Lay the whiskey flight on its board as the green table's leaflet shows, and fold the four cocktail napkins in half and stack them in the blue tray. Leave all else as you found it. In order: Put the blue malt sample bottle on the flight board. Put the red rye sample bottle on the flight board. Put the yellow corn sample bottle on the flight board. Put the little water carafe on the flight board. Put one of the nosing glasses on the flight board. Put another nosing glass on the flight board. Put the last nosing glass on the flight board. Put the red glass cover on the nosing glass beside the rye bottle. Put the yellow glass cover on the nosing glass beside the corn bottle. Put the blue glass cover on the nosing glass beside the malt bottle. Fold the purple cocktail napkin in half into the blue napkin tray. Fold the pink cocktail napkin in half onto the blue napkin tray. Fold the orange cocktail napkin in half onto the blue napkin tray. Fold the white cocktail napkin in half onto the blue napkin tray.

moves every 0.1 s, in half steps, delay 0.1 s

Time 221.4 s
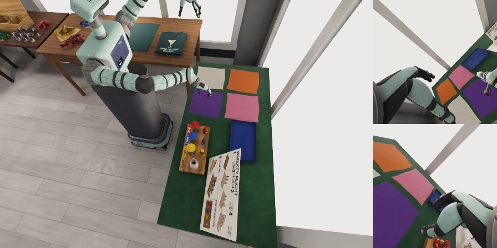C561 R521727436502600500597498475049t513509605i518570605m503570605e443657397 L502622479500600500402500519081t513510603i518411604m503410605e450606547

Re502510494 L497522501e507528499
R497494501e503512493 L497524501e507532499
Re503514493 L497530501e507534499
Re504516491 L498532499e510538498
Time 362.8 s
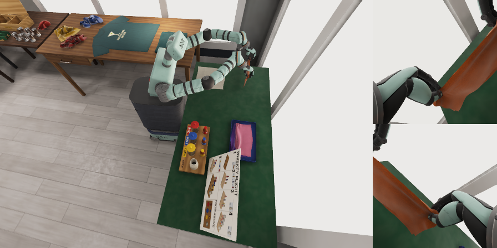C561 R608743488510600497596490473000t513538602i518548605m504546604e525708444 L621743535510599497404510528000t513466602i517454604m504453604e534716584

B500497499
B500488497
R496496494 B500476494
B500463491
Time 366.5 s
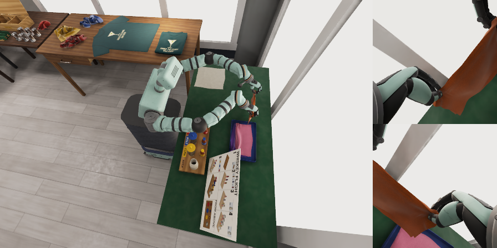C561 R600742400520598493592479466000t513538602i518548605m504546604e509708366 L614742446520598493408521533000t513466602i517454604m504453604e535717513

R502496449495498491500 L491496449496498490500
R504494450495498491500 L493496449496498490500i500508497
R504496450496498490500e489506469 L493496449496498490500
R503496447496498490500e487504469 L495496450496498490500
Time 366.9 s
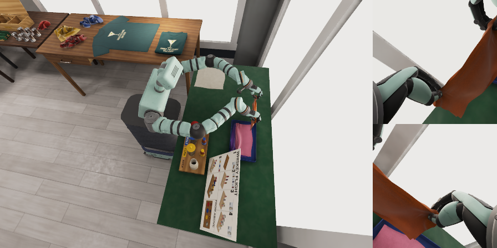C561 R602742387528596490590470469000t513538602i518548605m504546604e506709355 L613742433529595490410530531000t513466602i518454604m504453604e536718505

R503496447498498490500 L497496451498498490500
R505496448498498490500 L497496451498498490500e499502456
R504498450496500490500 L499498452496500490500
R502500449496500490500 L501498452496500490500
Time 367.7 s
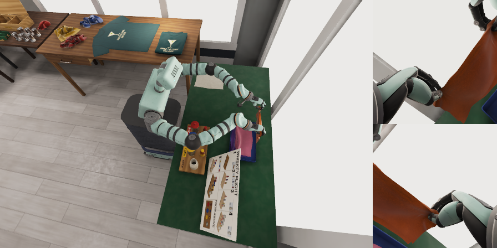C561 R606743363542590487585456472000t513538602i518548605m504546604e499713342 L615743410542590486415544528000t513466602i518454604m504453604e536720485

R502500449496500490500 L502500453498500490500
R503500451496500490500 L502500453498500490500
R504500454498500490500 L501500457496498490500
R503500458497500492500 L501500461497498492500
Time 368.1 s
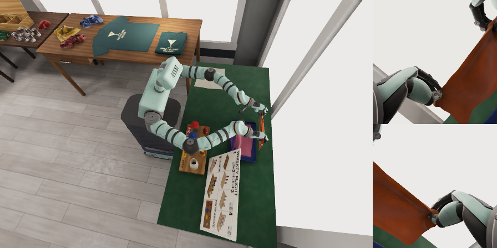C561 R607743353548587485582450474000t513538602i518548605m504546604e497715338 L617743400547587485417550527000t513466602i518454604m504453604e534721476

R501498468496500494500e497502497 L502498470499500493500
R501496477498498495500e500502500 L500498478498500495500
R499496487 L497498488497500497500
R497498492499500497500 L495498496
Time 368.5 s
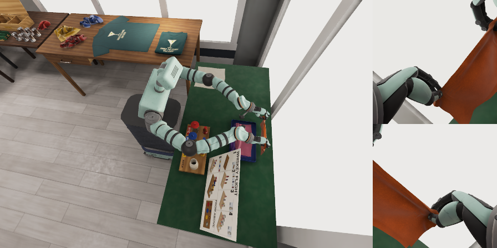C561 R608744346552584484580446475000t513538602i518548605m504546604e495716336 L618744393551584484419554525000t513466602i518454604m504453604e530723466

L495498502499500497500
L496496505
R498496504
hold
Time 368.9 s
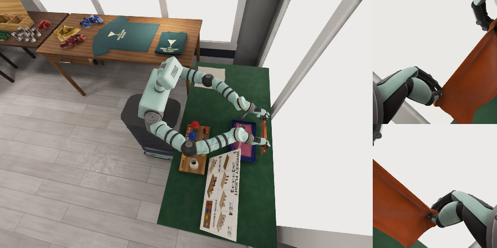C561 R608744345552584484580445475000t513538602i518548605m504546604e495716335 L618744392552584484420555525000t513466602i518454604m504453604e529723464

hold
hold
hold
hold
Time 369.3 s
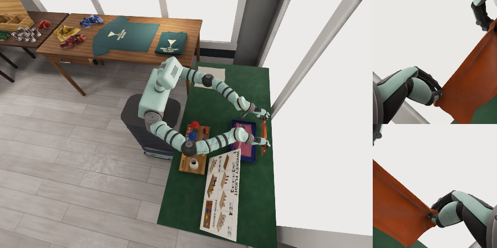C561 R608744345552584484580445475000t513538602i518548605m504546604e495716335 L618744392552584484420555525000t513466602i518454604m504453604e529723464

hold
R497498503 L494500504
R497502501 L494502504
R499508502 L496508505
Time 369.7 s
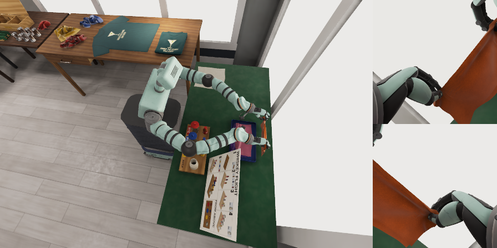C561 R608744345552584484580445475000t513538602i518548605m504546604e495716335 L618744392552584484420555525000t513466602i518454604m504453604e529723464

R498512504 L498514506
R499516502 L495516507
R499518502 L493518506
R499518502 L493520506
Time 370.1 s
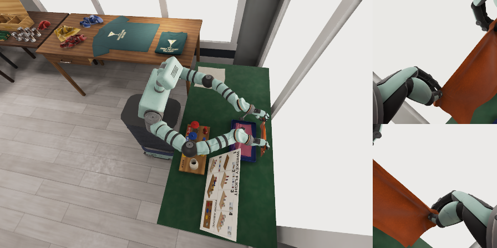C561 R609748345552584484580445475000t513538602i518548605m504546604e495719335 L619748392552584484420555525000t513466602i518454604m504453604e529725464

R498518504502500501500 L491520507
R498518504 L488518508
R498518504 L486516507
R494518504 L484514506e504506506
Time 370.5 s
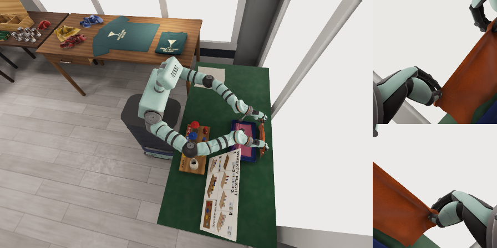C561 R609753345552584484580446475000t513538602i518548605m504546604e496721335 L617753393552584484420555525000t513466602i518454604m504453604e530727466

R490518504 L482514507501500503500
R487516505 L479512509
R485514505 L477510508500500500500
R482512506 L477510508
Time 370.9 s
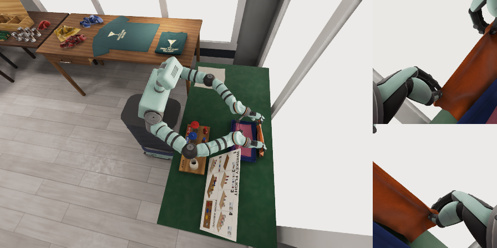C561 R607758346552584484580446475000t513538602i518548605m504546604e495724334 L613757394552584484420554525000t513466602i518454604m504453604e532729471

R480512507 L477512508
R481510505 L479510509
R481510505e497502497 L480508507499500502500
R480510507499500502500 L478510506501500503500
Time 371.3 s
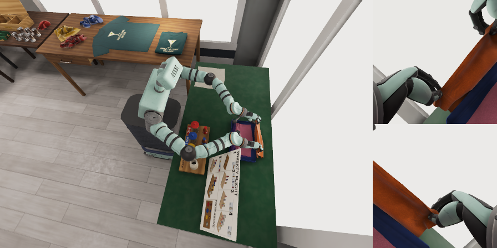C561 R603761346552584484580446475000t513538602i518548605m504546604e492725331 L609760394552584484420554525000t513466602i518454604m504453604e534731475

R480508507 L477510508501500503500
R480510507501500503500 L479510509500500504500
R480510507500500504500 L480510507500500504500
R479510504500500504500 L480510507501500503500
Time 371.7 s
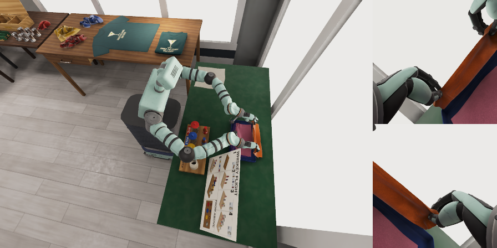C561 R599764347550585484581447475000t513538602i518548605m504546604e490725329 L605763395549586484418552526000t513466602i518454604m504453604e534732478

R481510505503500503500 L480510507503500503500
R480510507503500503500 L480510507e501502503
R480508507500500504500 L480510507500500504500e502502505
R480508507500500504500 L480510507500500504500e501506503
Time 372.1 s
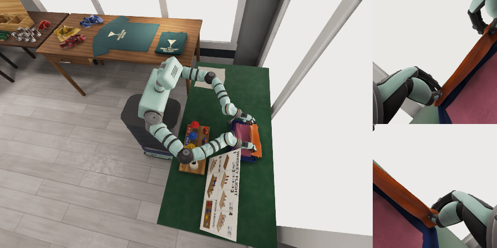C561 R595767348548587485583450474000t513538602i518548605m504546604e488726327 L601766396547587485417549526000t513466602i518454604m504453604e535733480

R480508507500500504500 L480510507501500503500
R479506504500500504500 L480510507501500503500
R478506506 L480510507501500503500
R478504506501500503500 L478508506501500503500
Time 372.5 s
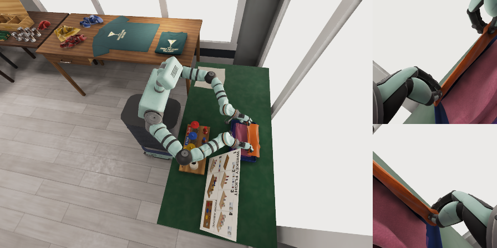C561 R590770349545588486584452474000t513538602i518548605m504546604e486726325 L597769397545588486416548527000t513466602i518454604m504453604e535734482

R478502506501500503500 L477506508501500503500
R477500508501500503500 L477502508501500503500
R475498507 L475498507
R475496507501500503500 L475498507499500502500
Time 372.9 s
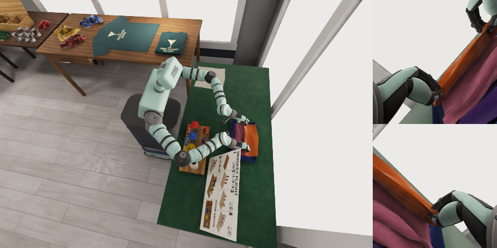C561 R586771350544589487585454473000t513538602i518548605m504546604e484725323 L592770398544589487415546527000t513466602i518454604m504453604e536736484

R475498507 L475500507501500503500
R475498507e493496495 L475500507501500503500
R478498506499500502500e496492498 L475500507e500498504
R480498507 L478500506499500502500
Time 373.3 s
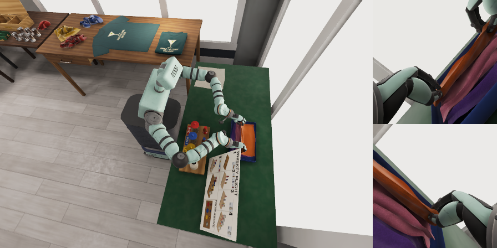C561 R581771351543589487585455473000t513538602i518548605m504546604e482724322 L587771399543589487415545527000t513466602i518454604m504453604e536736485

R481496505501502503500 L482498506
R485498505 L487498505501500503500
R491496505 L492496503
L495496502
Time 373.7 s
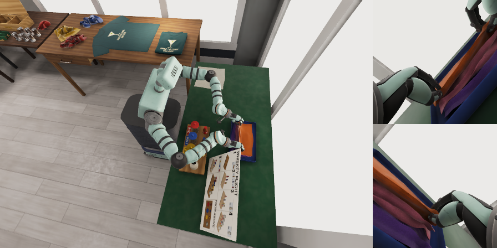C561 R578771352542590487586456472000t513538602i518548605m504546604e480723321 L584771400541590487414543527000t513466602i518454604m504453604e536736487

Lt501489496
hold
Lm500503499
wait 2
R498496504 L498498504
R500496504 Li499509497
L498496504
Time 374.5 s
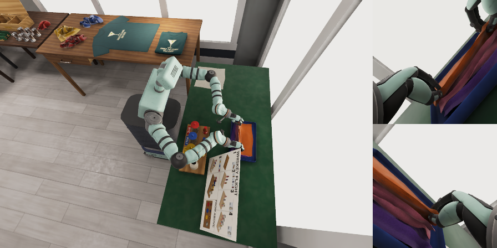C561 R578771352541590487586457472000t513538602i518548605m504546604e480723321 L584772400541590487414543527000t513465603i518453604m504453604e536736487

hold
L498496504m500503499
hold
Lt501488496
R495496502 L496498500
R491498501500498500500 Li500509496m500503498
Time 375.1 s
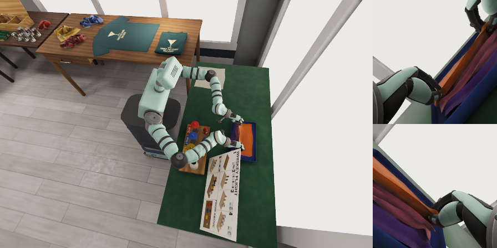C561 R578771352541590487586457472000t513538602i518548605m504546604e480723321 L584772400541590487414543527000t513465603i517453605m503454604e536736487

R492498499499498502500 L493496501499500497500t501488495i500510496m500504498
R492496499 L493496501
R491496501 L495498502
L496498500
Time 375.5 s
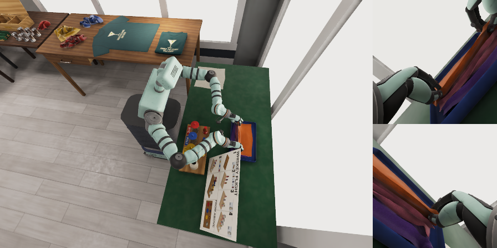C561 R576771352541590487586457473000t513538602i518548605m504546604e479723320 L583772400542590487415544527000t514465603i518453605m503454604e536736487

R497496501
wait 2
Rt501509496i499491497
Rt501504498i499495498m500500499 Lt500493497i499506497m500501499
Rt500494501i500502500m500505501 Lt499504500i499497500m500495501
Rt500487502i500507500m500509501 Lt499511501i500492500m500491501
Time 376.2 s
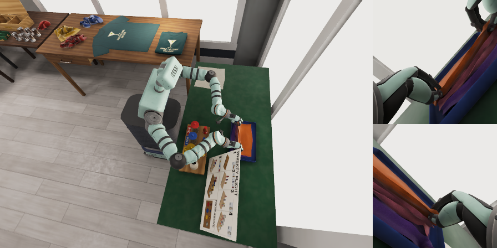C561 R576771351541590487586457473000t513536602i518548605m504547604e479723320 L583772399542590487415544527000t513466603i518453605m503453604e536737486

Rt500485502i500508501m500509501 Lt499512502i500491501m500491501
Rt499490502
Rt500495500m500502500 Lm500498500
Rt500499500 Lt500501500
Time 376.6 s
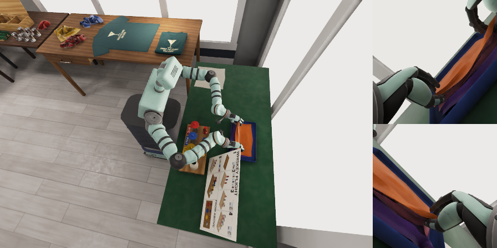C561 R576771351541590487586457473020t513523604i518556605m504556605e479723320 L583772399542590487415544527020t512477605i518444606m503444605e536737486

L497496503
R495494502 L494494504
R492494503 L494494504
L495496502
hold
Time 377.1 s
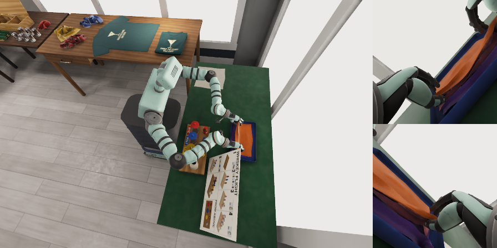C561 R575771351541590487586457473021t513523604i518556605m504556605e478723320 L582771400542590487415544527020t513477605i518444606m503444605e536736487

hold
hold
R497496503 L497496503
R494496504501500503500 L497494503501500503500
R492496503500500504500 L494494504500500504500
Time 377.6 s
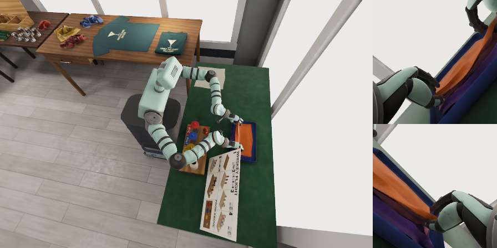C561 R575771352540591487586458473020t513523604i518556605m504556605e478723320 L582772400542590487414544527020t513477605i518444606m503444605e536737487

R492494503500500504500 L492494503501500507500
R490494504502500505500 L492494503501500507500
R490494504502500505500 L492492503501500507500
R490494504502500505500 L492490503501500507500
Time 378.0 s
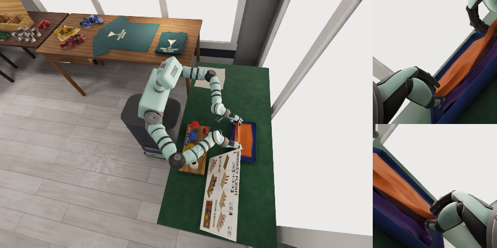C561 R573771352536592489588462473020t513523604i518556606m504556605e477721319 L580771400537592488412539528020t513477605i518444606m503444605e536735487

R490494504502500505500 L492490503501500507500
R490494504502500505500 L494488504504500506500
R490492504501500507500 L495486502504500506500
R490486502501500507500 L497484503501500507500
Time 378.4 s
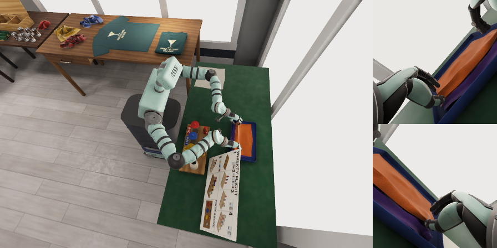C561 R571770353532594490590466472020t513523604i518556605m504556605e477720319 L579769400532594490410533529020t513477605i518444606m503444605e536734486

R492482503501500507500 L497480503501500507500
R494478504501500507500 L499476502502500505500
R495474502504500506500 L499474502502500505500
R497470501502500505500 L499474502501500507500
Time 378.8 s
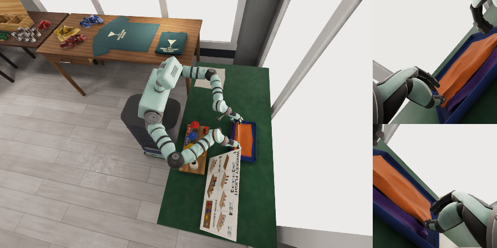C561 R570766353527596492592472471020t513523604i518556606m504556605e476717319 L579765400527596492409529529020t513477605i518444606m503444605e536731486

R499468502501500507500 L499472502501500507500e500480494
R501466503501500507500 L499472502502500505500
R502468501502500505500 L501474503502500505500
R501476503 L499480502
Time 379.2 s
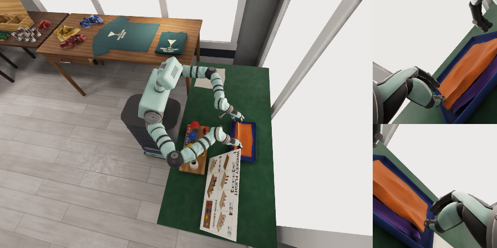C561 R570760353523597493593476471020t513523604i518556606m504556605e476714320 L580760400522597493407524529020t513477605i518444606m503444605e536726485

R498484504501500503500 L499486502499500502500
hold
R499494502
hold
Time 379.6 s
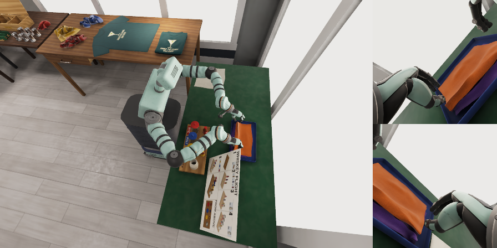C561 R570759353521598494593478471020t513523604i518556606m504556605e476713320 L580758400522597493407523529020t513477605i518444606m503444605e536726485

hold
hold
B496505502
B489513507
L494494508500500500500 B482523512
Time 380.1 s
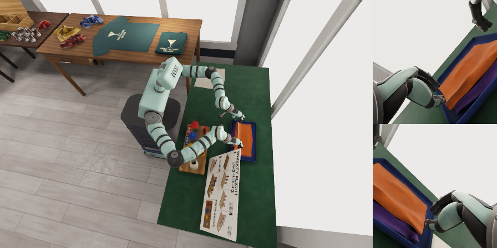C561 R570760356521598495593478472020t513523604i518556606m504556605e476713324 L579759403521597493407522529020t513477605i518444606m503444605e534726489

L493490512 B476531517
B470538520
B465544523
B462547526
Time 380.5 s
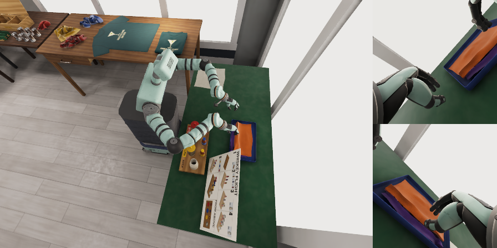C561 R566758381522598495595478477020t513523604i518556606m504556605e475713339 L573758428522597494405522524020t513477605i518444606m503444605e526725507

B460549527
B460549527
B462547526
B465544524
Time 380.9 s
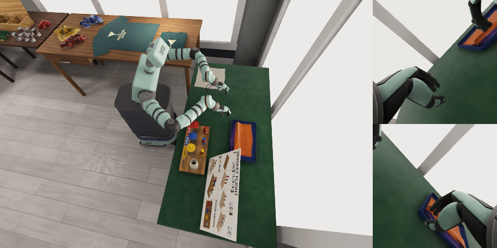C561 R556758422522597497596478486020t513523604i518556606m504556605e469713375 L558758471522597496404523515020t513477605i518444606m503444605e503726547

B469539521
B474532517
B481524513
B488515508
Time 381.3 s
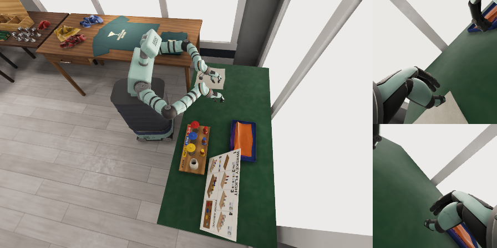C561 R549758447522597498597478491020t513523604i518556606m504556605e464713395 L548758495523597497403523510020t513477605i518444606m503444605e489726568

B495506503
hold
hold
hold
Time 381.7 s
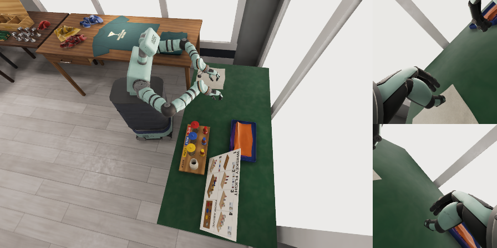C561 R549759448522598499597478491020t513523604i518556606m504556605e464714397 L548759497522597498403522509020t513477605i518444606m503444605e487726570

hold
hold
hold
hold
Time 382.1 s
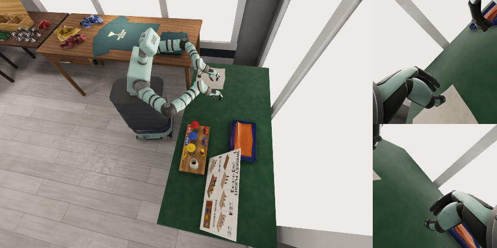C561 R548758449522597499597478491020t513523604i518556606m504556605e463713397 L547758497522597498403523509020t513477605i518444606m503444605e487726570

R497498507 L498498506
R494496515t500498500i500501500m500501500 L498496514t500502500i500499500m500498500
R492494525501502503500 L497496527501502503500
R491496537500504504500t500497500i500502500m500503500 L497498538500502504500t500502500i500498500
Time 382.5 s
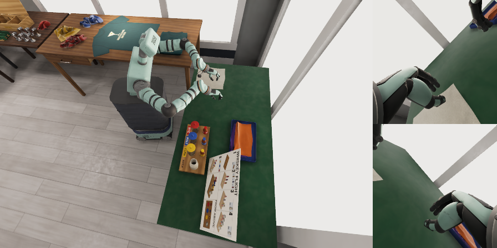C561 R548759450522598499597478491022t513522604i518556606m504556605e464713397 L547758499522598498403522509022t513478605i518444606m503444605e487726572

R487498551500504506500i500503500 L498498551501504507500t500503500i500497500m500498500
R485498561501504509500t500498500 L498500562501504509500t500502500
R482498568501504509500t500497500i500504500m500503500 L497500568501504509500t500504500i500496500m500496500
R480500572501504509500i500502500 L498498573502504510500t500502500i500499500m500498500
